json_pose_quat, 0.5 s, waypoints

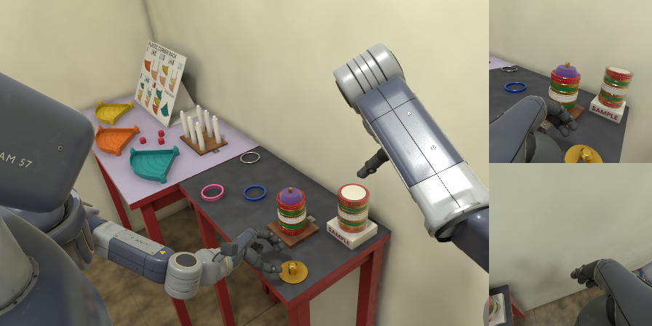R 573 -53 319, 11 36 -93, 63 -75 -21, 96, tips 15 -12 123, 21 106 124, 4 106 125, -13 107 122, -28 104 102. L 465 152 59, 60 -47 -64, -73 -65 -21, 40, tips 15 -19 125, 24 -74 125, 6 -74 126, -10 -40 66, -21 -39 59. Base. Camera 80 -298 718, 49 67 -55, 75 -65 -12
{"right": {"position": [0.573, -0.053, 0.319], "rotation": [0.153, -0.929, -0.319, -0.112], "gripper": 0.096, "thumb": [0.015, -0.012, 0.123], "index": [0.021, 0.106, 0.124], "middle": [0.004, 0.106, 0.125], "ring": [-0.013, 0.107, 0.122], "little": [-0.028, 0.104, 0.102]}, "left": {"position": [0.465, 0.152, 0.059], "rotation": [0.082, 0.810, -0.408, 0.414], "gripper": 0.040, "thumb": [0.015, -0.019, 0.125], "index": [0.024, -0.074, 0.125], "middle": [0.006, -0.074, 0.126], "ring": [-0.010, -0.040, 0.066], "little": [-0.021, -0.039, 0.059]}, "base": [0.000, 0.000, 0.000]}

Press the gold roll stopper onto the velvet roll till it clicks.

{"left": {"position": [0.488, 0.132, 0.023], "index": [0.024, -0.074, 0.126]}}
